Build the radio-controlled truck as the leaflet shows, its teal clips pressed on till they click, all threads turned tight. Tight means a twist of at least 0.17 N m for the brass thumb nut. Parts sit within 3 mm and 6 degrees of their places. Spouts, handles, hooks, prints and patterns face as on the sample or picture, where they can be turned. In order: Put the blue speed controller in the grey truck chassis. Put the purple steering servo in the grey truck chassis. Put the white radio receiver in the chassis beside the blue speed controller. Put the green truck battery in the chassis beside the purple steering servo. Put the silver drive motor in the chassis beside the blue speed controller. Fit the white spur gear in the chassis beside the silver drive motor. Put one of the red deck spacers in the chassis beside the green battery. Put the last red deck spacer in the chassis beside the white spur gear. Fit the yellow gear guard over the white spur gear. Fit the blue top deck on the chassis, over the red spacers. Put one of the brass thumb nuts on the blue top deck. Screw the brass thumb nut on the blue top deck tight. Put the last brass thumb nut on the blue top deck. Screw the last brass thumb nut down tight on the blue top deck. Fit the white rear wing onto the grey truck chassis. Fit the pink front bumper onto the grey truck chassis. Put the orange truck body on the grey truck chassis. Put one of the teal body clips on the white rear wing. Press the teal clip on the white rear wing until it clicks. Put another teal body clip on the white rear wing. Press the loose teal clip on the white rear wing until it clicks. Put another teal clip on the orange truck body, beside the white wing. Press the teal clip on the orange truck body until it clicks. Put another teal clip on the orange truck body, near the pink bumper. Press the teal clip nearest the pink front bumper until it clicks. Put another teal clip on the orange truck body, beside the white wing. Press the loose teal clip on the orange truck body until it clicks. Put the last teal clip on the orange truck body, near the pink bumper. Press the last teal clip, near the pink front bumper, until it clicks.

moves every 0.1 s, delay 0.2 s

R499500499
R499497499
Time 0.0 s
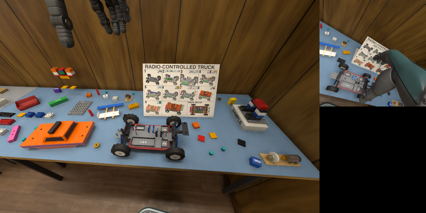C542 R470505310499600500521500598096t515488623i521606624m504606625r487607622l472604602e543480265

R499491499e500492500
R499483498e500483500
R499476498e500478500
R500473499e499478500
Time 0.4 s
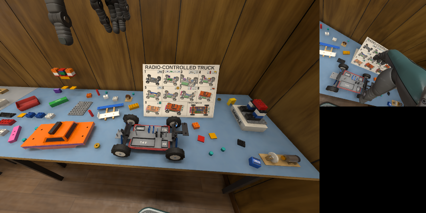C542 R470504310499600500521500598096t515488623i521606624m504606625r487607622l472604602e543481265

R500476499e499478500
R499479499e500479500
R499480499e500479500
R499479499e500479500
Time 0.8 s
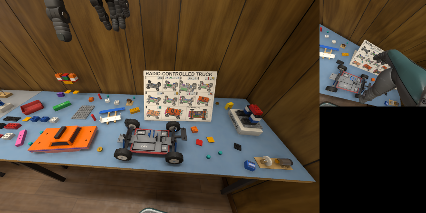C542 R471503310499600500521500598096t515488623i521606624m504606625r487607622l472604602e543481264

R499480499e500479501
R499485499e502480502
R499493499e502487502
hold
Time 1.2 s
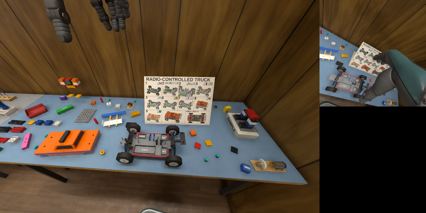C542 R470504310499600500521500598096t515488623i521606624m504606625r487607622l472604602e543481264

hold
hold
hold
R499499498
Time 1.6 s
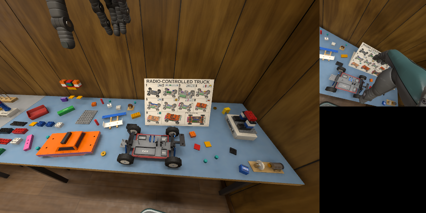C542 R470505310499600500521500598096t515488623i521606624m504606625r487607622l472604602e543480265

hold
R497501497499500502500
R495502495498499505500
R493503494496499508500e507500499
R491503492495499511500e509499497
R488504489493500514500e511500498
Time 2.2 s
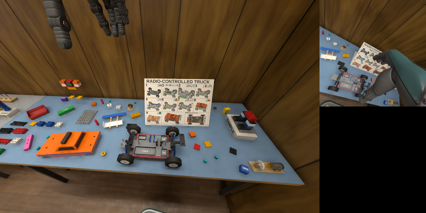C542 R469506309496600498520502598096t515488623i521606624m504606625r487607622l472604602e544481265

R486503486492500517500e514501500
R484502484490500519500e516501499
R483499480487501522500e517502499
R482496477484503525500e520502498
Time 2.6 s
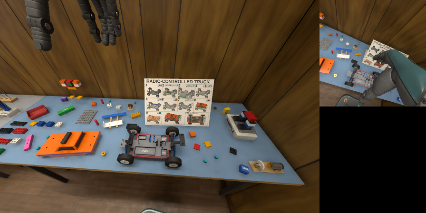C542 R464507305477597489518515597096t515488623i521606624m504606625r487607622l472604602e548480264

R482491475482504527500e522503498
R482486473479506529500e523503497
R483480473476507530500e525505497
R485474474472509532500e526505497
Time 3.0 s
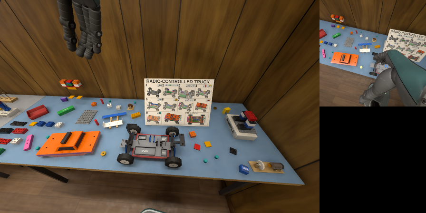C542 R456505296445579471511541591096t515488623i521606624m504606625r487607622l472604602e556481263

R489467476469511533500e528507496
R494461481465513533500e529508495
R500456488461515533500e529509494
R507454497457516534500e530510493
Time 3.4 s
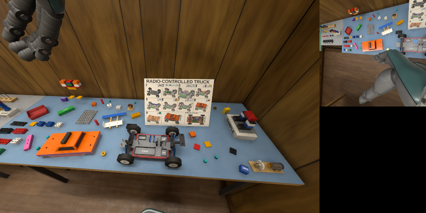C542 R449493285415532459495574567096t515488623i521606624m504606625r487607622l472604602e567483262

R515454506454517534500e531512493
R523457516452518533500e531514492
R531463526449518532500e530515491
R538473534447518531500e530516490
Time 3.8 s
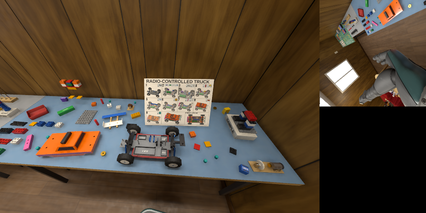C542 R451471284408467480463591520096t515488623i521606624m504606625r487607622l472604602e579487259

R544485541445519531500e530517490
R551498546444520532500
R557508550444521532500e526517487
R563514553447523532500e522514485
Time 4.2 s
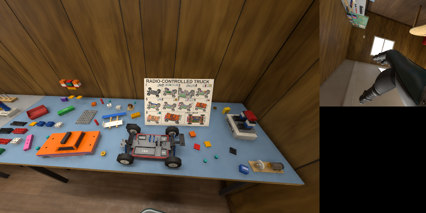C542 R468458300434438542425561474096t515488623i521606624m504606625r487607622l472604602e591493255

R567515551451526532500
R571514547456528533500
R574514539460529533500
R575516530463530532500e508504486
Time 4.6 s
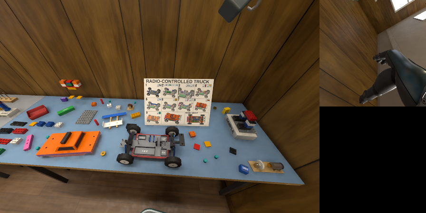C542 R497464324481472594402497479096t515488623i521606624m504606625r487607622l472604602e600499249

R572520519466529532500e507502485
R566523509469528531500e506502486
R561526500471527529500e506503488
R554527492472526528500e505503489
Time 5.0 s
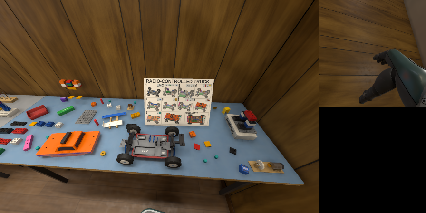C542 R529474338521528594417455532096t515488623i521606624m504606625r487607622l472604602e604501244

R547527485473525526500e505503490
R540526480475523524500e504503490
R533524477477521521500
R528520475480520519500
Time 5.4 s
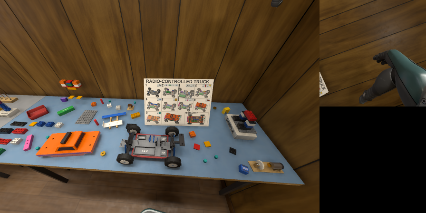C542 R553488335529573563458451576096t515488623i521606624m504606625r487607622l472604602e606502239

R523518475481518516500
R518516475483516514500
R514513476484514512500
R511510478486512510500
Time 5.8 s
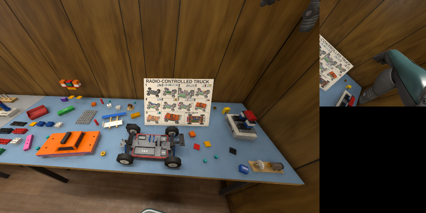C542 R566499324517594530494471595096t515488623i521606624m504606625r487607622l472604602e608504236

R509508481488509508500
R506506484491507506500
R504505487493506505500
R502503491495504503500
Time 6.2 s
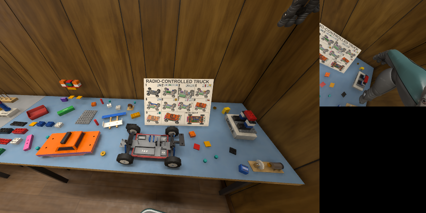C542 R571504314505600508514491599096t515488623i521606624m504606625r487607622l472604602e609505234

R500501495497502501500
R499499498499501500500
R498499499
hold
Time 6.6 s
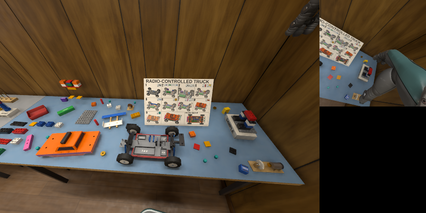C542 R573506310500600500520500598096t515488623i521606624m504606625r487607622l472604602e609506233

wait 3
R498499498
R497499498
hold
hold
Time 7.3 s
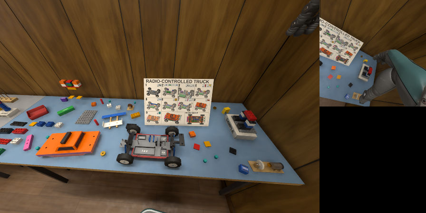C542 R572506310500600500520500598096t515488623i521606624m504606625r487607622l472604602e609505233

hold
Rt500503501i500497501m500497500r500497500l500498501
Rt500508501i500492501m500491500r500491500l500494503
Rt500512501i500489501m500488500r500488500l500492504
Rt500512500i500488500m500488500r500488500
Rt500511500i500489500m500488500r500488500l501496502
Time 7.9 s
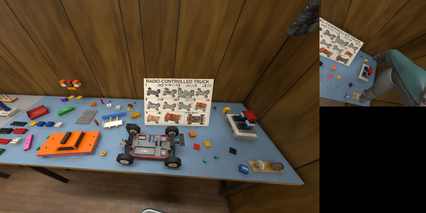C542 R572506310500600500520500598096t515491624i521602625m504603625r488603622l472602604e609505233

Rt500512500i500489500m500488500r500488500l501493503
Rt500513500i500488500m500488500r500488500l500488503
Rt500507500i500498500m500499500r500495500l500490502
Rt501521497i500491499m500496499r500496500l500491500
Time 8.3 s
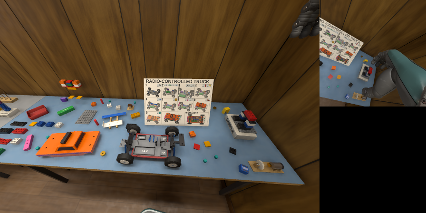C542 R572506310500600500520500598066t515506624i521587626m504587625r488587622l472595607e609505233

Rt500502500i500497500m500496500r500497500l500498500
Rt500508499i500493499l500497500
Rt499493501i500501500r500499500
Ri500501500
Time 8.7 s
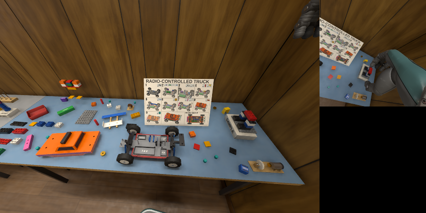C542 R572506310500600500520500598041t516523623i521577625m504580625r488580622l473582609e609505233

hold
hold
hold
Rt500498500i500502501m500501500
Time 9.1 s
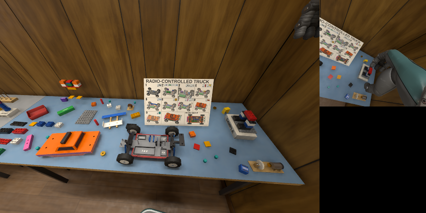C542 R572506310500600500520500598046t515516624i521578625m504578625r488578622l473580609e609505233

Rt500492501i501509502m500505501r500493498l500498500
Rt500482501i502517501m501515501r501473485l503481496
Rt501476499i502523498m502523500r502464465l506462479
Rt501479498i502516498m502523499r502472452l506463462
Ri501511498r501488461l502480457
Rr501498480l501495474
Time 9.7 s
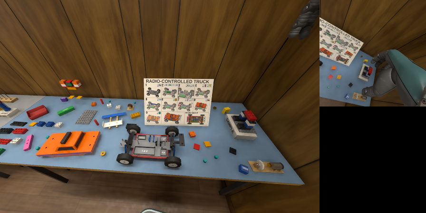C542 R572506310500600500520500598079t515500625i523595626m505592627r488552606l477559604e609505233

Rl500500488
Rr500500498l501500496
R500503498500502500500t500510501i500495501m500495500
R502511496500508501500t500515501i500490501m500489500
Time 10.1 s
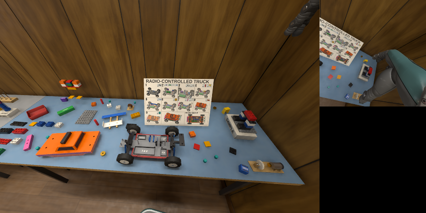C542 R572506310500600500520500598096t515488623i524606624m506606625r490540567l478538563e609505233

R505519495500514501500t500515501i500488501m500488500
R507524494499517501500t499513500i500488500m500488500e509512497
R508527493499519501500t500514500i500489500m500488500
R509528493499520501500t500507500i500489500m500488500
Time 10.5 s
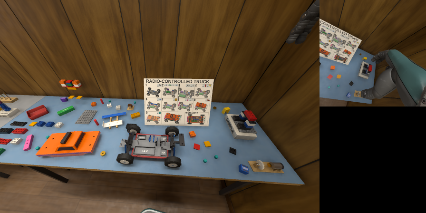C542 R574510309499600500530500595080t515501624i524596626m506597625r490540566l479539560e610507232

R509528492500520501500t500506500i500489500m500488500
R508527492500520502500t500505500i500499500m500499500
R508528493500520502500t501520497i499494499m500494498r500501498l500501498
R508528494499519501500t500502500i500498500m500497500r500501500l500500499
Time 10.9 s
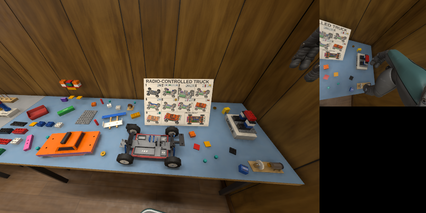C542 R578522307497600499556502583055t515512624i524582626m506582625r490540566l479539560e614512231

R508528493499519501500t500508499i500492499m500492499r500500499l500500499
R508528493500519501500t499491501i501500500m500500501r500500501l500500501e505509495
R508529493501519502500e505510495
R508530493501520502500e505511497
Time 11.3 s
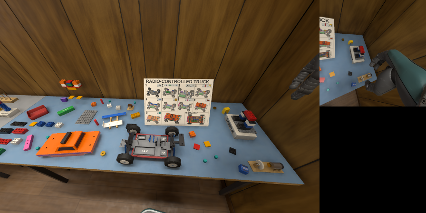C542 R582534304494600500577505564040t515522624i523577625m506577625r490540565l479539559e616516230

R509531493500520501500e506511499
R508532493500519501500e506512499
R508533493500519501500e506513499
R508535493501519501500e506515499
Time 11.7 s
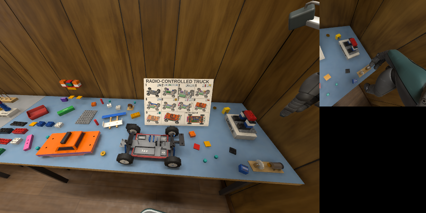C542 R586547302492600503591506540047t515516624i524578625m506578625r490540566l478539560e618519229

R508536493501519502500e506515499
R508538493501519502500
R508541493501519501500
R508544493501519501500
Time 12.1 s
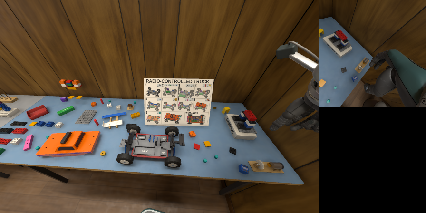C542 R590561299491599506599508514047t515516624i524578625m506578625r490540566l478539560e620524229

R508547493501519501500
R507551493502519501500e505517501
R507553493502517501500
R506554494501515501500e505522503
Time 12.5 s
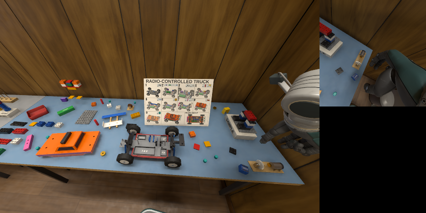C542 R594580297491599510598510486047t515516624i524578625m506578625r490540566l478539560e622532230

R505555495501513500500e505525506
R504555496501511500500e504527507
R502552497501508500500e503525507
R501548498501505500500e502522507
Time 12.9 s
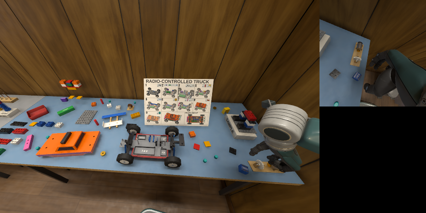C542 R597603295493599513593511465047t515516624i524578625m506578625r490540566l478539560e624540233

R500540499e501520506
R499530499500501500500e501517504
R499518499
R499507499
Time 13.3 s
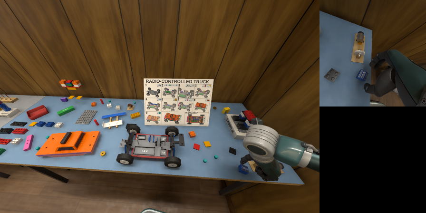C542 R599624295494599515590512457047t515516624i524578625m506578625r490540566l478539560e625549236

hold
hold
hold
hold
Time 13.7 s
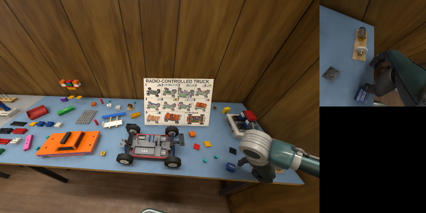C542 R599628294494599515589512457047t515516624i524578625m506578625r490540566l478539560e625551237

R493495501
R487491503501501500500
R476494505
R469501506501501500500
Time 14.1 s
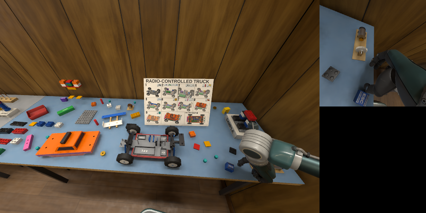C542 R598628294494599515589512457047t515516624i524578625m506578625r490540566l478539560e624551238

R472505506e496519522
R479505505
R488504501500501500500
R493501500501501500500e499533495
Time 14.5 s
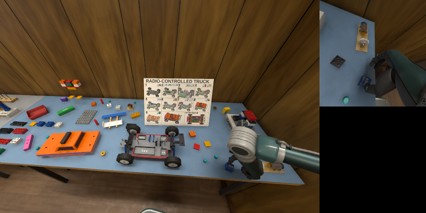C542 R588627297495599516589512456047t515516624i524578625m506578625r490540566l478539560e623552247

Re500525492
hold
hold
R498506500
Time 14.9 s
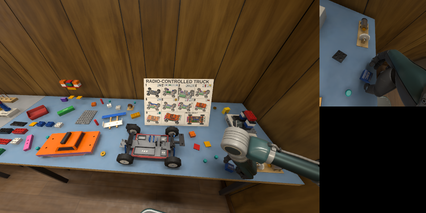C542 R584629297495599516588512455047t515516624i524578625m506578625r490540566l478539560e622564248

R498512500
R498515500e499511499
R498513500e499512498
R499508499
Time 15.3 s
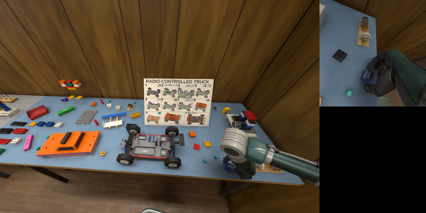C542 R584632298495598516588512455047t515516624i524578625m506578625r490540566l478539560e622565248

hold
R499500499
hold
Rt500503500i500498500m500497500
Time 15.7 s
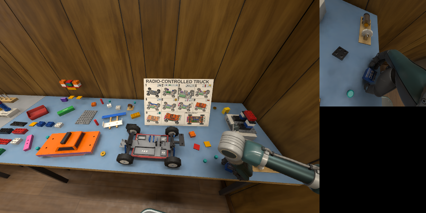C542 R584635298495598517588512455047t515516624i524578625m506578625r490540566l478539560e622568248

Rt500505500i500495500m500495500
Rt500505500m500495500
Rt500504500i500495500m500495500
Rt500504500i500496500m500495500
Ri500496500m500495500
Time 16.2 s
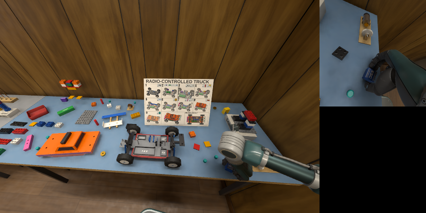C542 R584635298494598516588512455038t515520624i524573625m506573625r490540566l478539560e622568248

Rt500503500i500496500m500495500
Rt500504500i500496500m500495500
Ri500496500m500495500
Rt500499500i500496500m500500499
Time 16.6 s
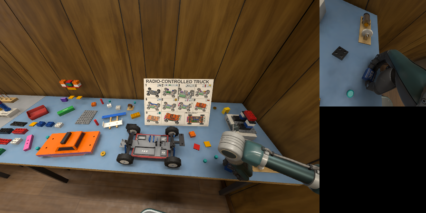C542 R584635298494598516588512455030t515523624i524568625m506567625r490540566l478539560e622568248

Rt500504499i499499500m500498499
Rt501511498i499497499m500495498r500500498l501500498
Rt502518495i499495498m500492497r500500497l501500497
Rt502518496i499493498m500491497
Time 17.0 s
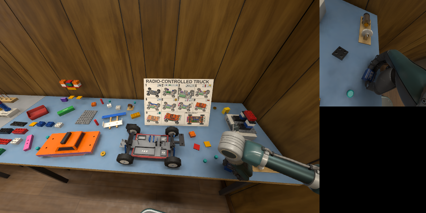C542 R584635298494598516588512455028t515523624i524566625m506566625r490540566l478539560e622568248

R499498500i499492498r500500497l501500497
R499492500t501516496r500500497
R499485500m499490497l501500498
R499481499r500500497l500500498
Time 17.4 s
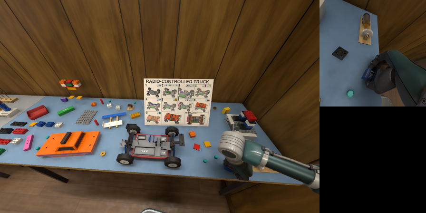C542 R584635298494598516588512455025t515526624i524567625m506566625r490540562l479539556e622568248

R499482499
R498489499r500501497l500500498
hold
Rr500501498l500501498
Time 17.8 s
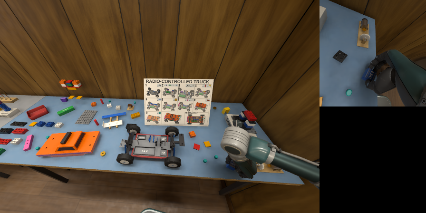C542 R584628298494598517588513455025t515526624i523567625m506566626r490540559l479539554e622566247

hold
R499499500500499500500
R495497504499493500500t500516496r499501499l500501499
R490494509499486499500
R486491512498482498500
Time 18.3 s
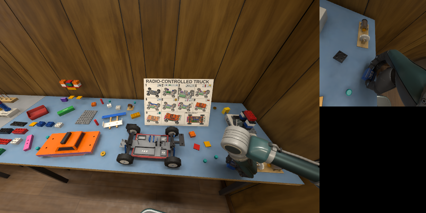C542 R584628298494598516589513455025t515526624i523567625m506566626r490541557l478540552e622566247

R485491512498481498500r500501499l500501500
R486491512498480499500
R486491511499480499500
R485491510499480499500e498493508
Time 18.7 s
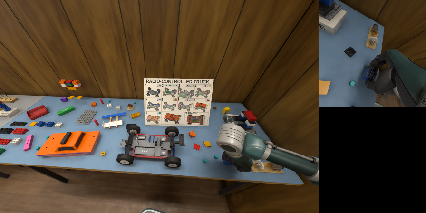C542 R579625302493599512597510476025t515526624i523566625m506566626r490542556l478541551e621565252

R484491510499480498500
R485491510499480498500
R485491509499480498500
R485491509499481499500
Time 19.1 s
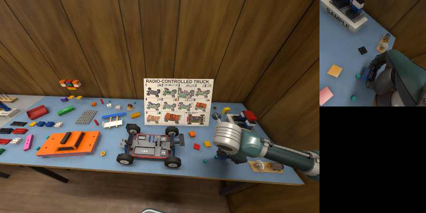C542 R574621307492599508600508505025t515526624i523566625m506566626r490543556l478542551e619563256

R485491509500481499500
R485491508500480499500
R484491508500480499500
R484490508500480499500e501491501
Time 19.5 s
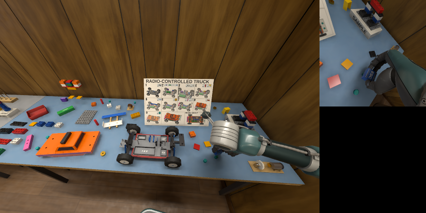C542 R568618311492600504594506533025t515526624i523566625m506566626r490543556l478542551e618562259

R485491507500480499500
R485491506500480499500
R485491506500480499500
R484490507501480499500
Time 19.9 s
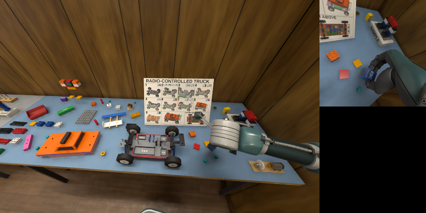C542 R562614314493600501581505559025t515526624i523566625m506566626r490543556l478542551e618558261

R484491507501480499500
R484491506500481499500
R485491505500481500500
R484491505500480500500e502494497
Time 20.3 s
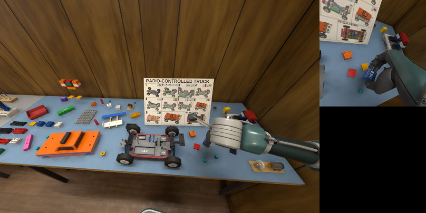C542 R556610318495600500561504579025t515526624i523566625m506566626r490543556l478542551e618557261

R484491505501480500500e501493496
R484491505501480500500e500493497
R485491505500480500500
R485491505500480500500
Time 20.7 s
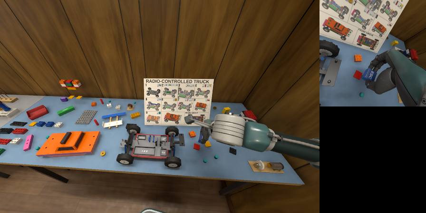C542 R550607320496600498536503593025t515526624i523566625m506566626r490543556l478542551e618555261

R484491504500480500500
R484491504500480500500
R483491504500480501500
R483491504500481501500
